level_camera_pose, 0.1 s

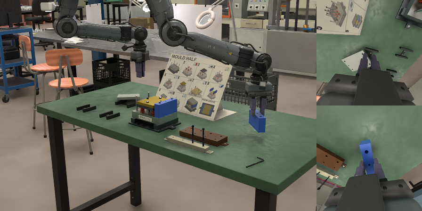R 387 512 1581, 0 100 0, 99 0 11, 28. L -99 452 2058, 0 100 0, -60 0 -80, 14. Base. Camera 622, -1 29 96, 100 2 0
R597628645500600500599500511028 L475613765500600500440500420014 B500500500

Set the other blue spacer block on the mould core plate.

R591617649500600500600500501018
